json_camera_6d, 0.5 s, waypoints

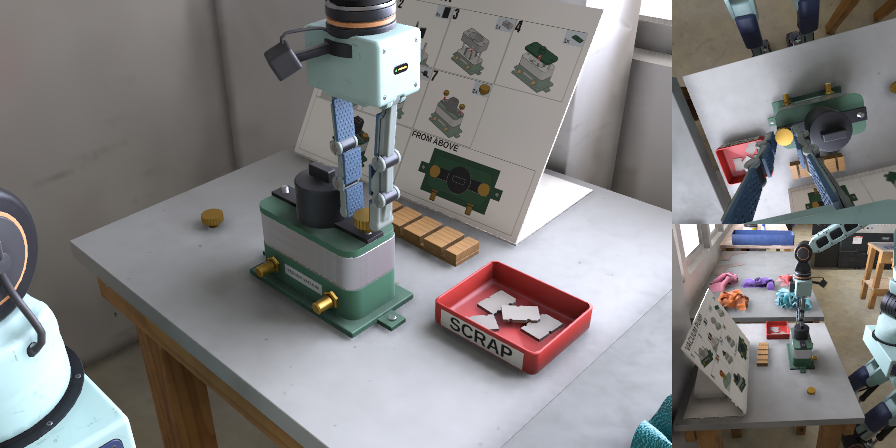R 31 -23 759, 5 86 51, -70 -34 63, 28. Camera 513, -5 -86 -51
{"arm": {"position": [0.031, -0.023, 0.759], "rotation": [-0.714, 0.384, -0.585, -0.698, -0.337, 0.632], "gripper": 0.028}}

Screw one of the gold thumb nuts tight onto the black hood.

{"arm": {"position": [0.031, -0.025, 0.760], "rotation": [-0.465, 0.472, -0.750, -0.885, -0.208, 0.418], "gripper": 0.043}}
